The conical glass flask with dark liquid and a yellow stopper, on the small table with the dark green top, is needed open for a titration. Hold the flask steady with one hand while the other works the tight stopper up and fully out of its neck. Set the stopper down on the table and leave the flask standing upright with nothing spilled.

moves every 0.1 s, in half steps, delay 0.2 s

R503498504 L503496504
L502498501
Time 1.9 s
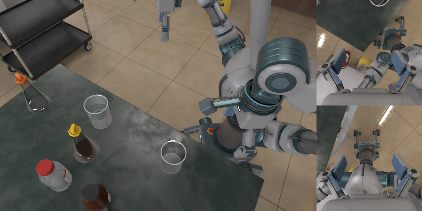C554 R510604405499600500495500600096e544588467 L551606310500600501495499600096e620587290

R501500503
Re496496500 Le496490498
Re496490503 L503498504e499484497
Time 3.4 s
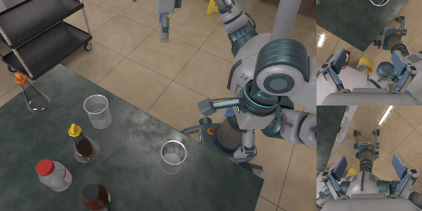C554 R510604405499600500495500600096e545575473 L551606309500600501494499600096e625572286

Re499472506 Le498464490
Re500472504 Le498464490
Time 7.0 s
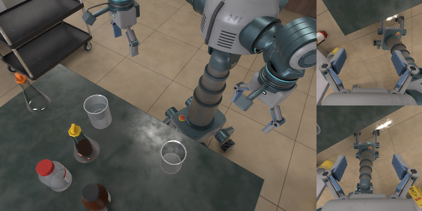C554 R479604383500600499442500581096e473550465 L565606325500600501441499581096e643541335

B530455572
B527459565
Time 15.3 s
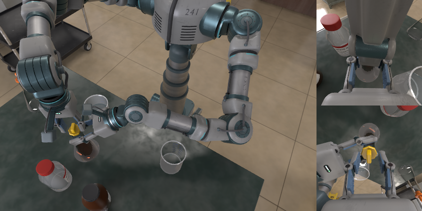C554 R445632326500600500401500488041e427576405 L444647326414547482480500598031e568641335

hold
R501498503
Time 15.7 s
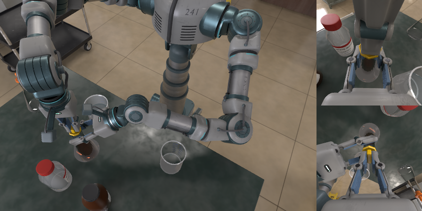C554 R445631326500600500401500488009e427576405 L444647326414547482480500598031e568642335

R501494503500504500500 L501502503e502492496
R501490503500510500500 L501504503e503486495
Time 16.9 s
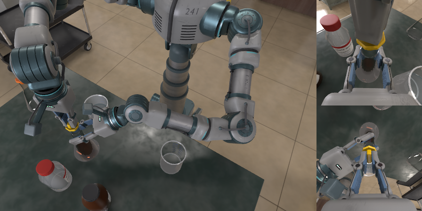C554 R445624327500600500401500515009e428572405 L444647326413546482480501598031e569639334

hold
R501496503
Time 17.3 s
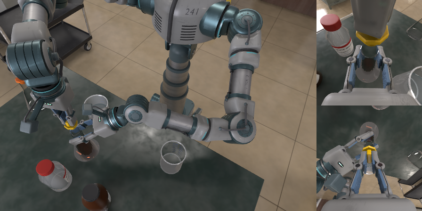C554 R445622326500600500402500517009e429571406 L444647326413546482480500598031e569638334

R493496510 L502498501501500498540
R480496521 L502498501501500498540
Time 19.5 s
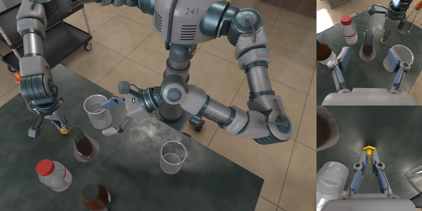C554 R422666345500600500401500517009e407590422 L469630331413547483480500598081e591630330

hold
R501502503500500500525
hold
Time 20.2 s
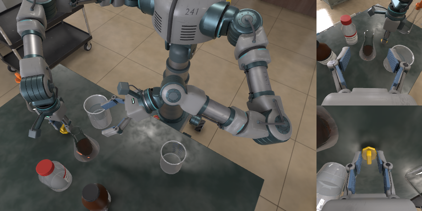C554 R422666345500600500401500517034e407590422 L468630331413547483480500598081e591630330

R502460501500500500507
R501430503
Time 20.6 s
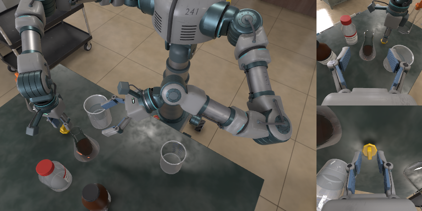C554 R422661345500600500401500517039e407589422 L468630331413547483481500598081e591630330

R502400501500500500511e512460499
R502422501e511468501
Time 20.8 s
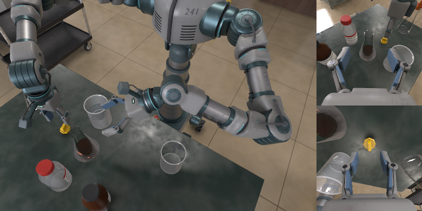C554 R422650345500600500401500517051e408584424 L468630331413547483481500598081e591630330

R501450503
R499474502
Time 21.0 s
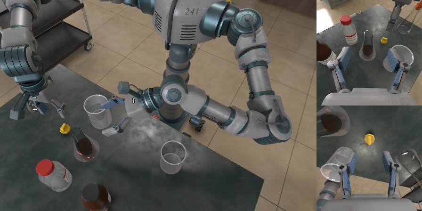C554 R422639345500600499401500517060e408579425 L469630331413547483481500598081e591630330

hold
R502498501
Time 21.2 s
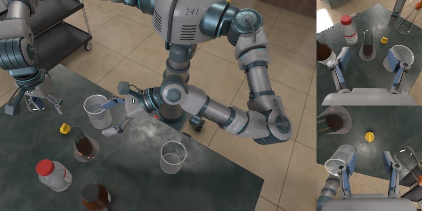C554 R422636345500600499401500517060e409576425 L469630331413547483480500598081e591630330

hold
hold
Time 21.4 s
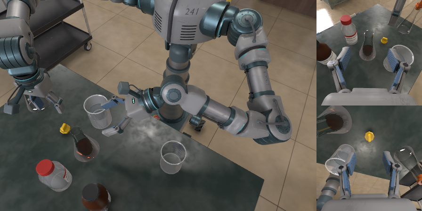C554 R422635345500600500401500517060e409576425 L468630331413547483480500598081e591630330

hold
hold
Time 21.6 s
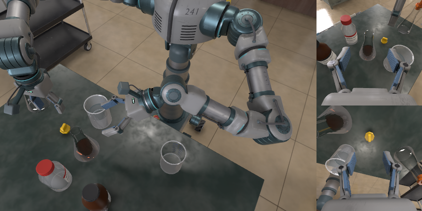C554 R422635345500600500401500517060e409576425 L468630331413547483480500598081e591630330

hold
hold
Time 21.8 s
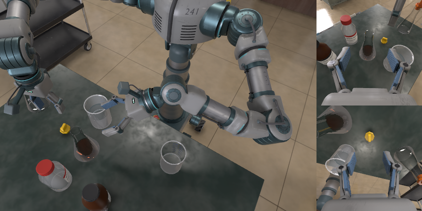C554 R422635345500600500401500517060e409576425 L468630331413547483481500598081e591630330

hold
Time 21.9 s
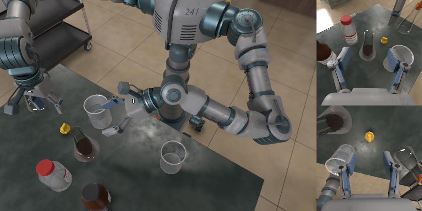C554 R422635345500600500401500517060e409576425 L468630331413547483481500598081e591630330

R501496503
done
